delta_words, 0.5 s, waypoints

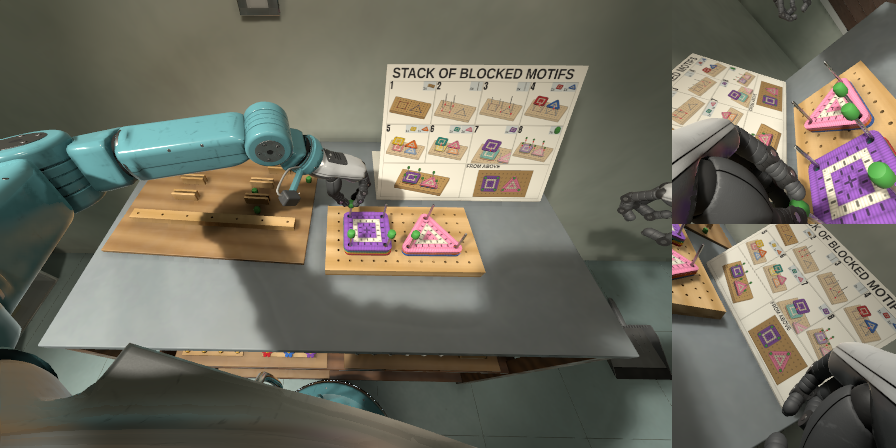R 552 399 272, -7 99 10, -50 -12 86, 9, tips 18 30 107, 18 64 107, 7 43 74. L 28 415 350, 12 99 5, -94 13 -31, 5, tips 15 -39 123, 24 -57 125, 6 -60 125. Base. Head 14 55. Camera 520, 0 82 57, 100 0 0

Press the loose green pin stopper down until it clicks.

R right 0 open 1t500500500i500500500m500500500 L down 2 tipaway 0 open 11t500506500i500495500m500494500 B500500500 E500500
